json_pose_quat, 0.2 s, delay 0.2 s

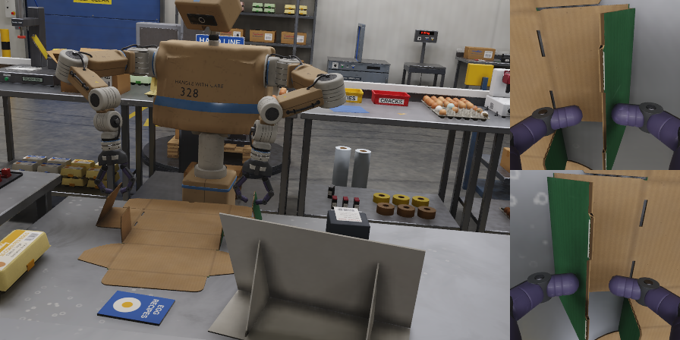R 414 -210 82, 8 14 -99, -11 99 13, 24, tips 0 -21 130, 0 19 130. L 372 216 82, 10 -12 -99, -9 99 -13, 23, tips 0 22 130, 0 -18 130. Base. Camera 1950 437 693, -95 -13 -30, -15 99 6
{"right": {"position": [0.414, -0.210, 0.082], "rotation": [0.041, -0.051, 0.995, 0.069], "gripper": 0.024, "thumb": [0.000, -0.021, 0.130], "index": [0.000, 0.019, 0.130]}, "left": {"position": [0.372, 0.216, 0.082], "rotation": [0.049, -0.047, 0.996, -0.062], "gripper": 0.023, "thumb": [0.000, 0.022, 0.130], "index": [0.000, -0.018, 0.130]}, "base": [0.000, 0.000, 0.000]}

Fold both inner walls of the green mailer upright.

{"right": {"position": [0.418, -0.243, 0.082], "rotation": [0.044, -0.049, 0.997, 0.027], "gripper": 0.010, "thumb": [0.000, -0.015, 0.130], "index": [0.000, 0.010, 0.131]}, "left": {"position": [0.370, 0.247, 0.081], "rotation": [0.043, -0.045, 0.998, -0.025], "gripper": 0.010, "thumb": [0.000, 0.015, 0.130], "index": [0.000, -0.010, 0.131]}}
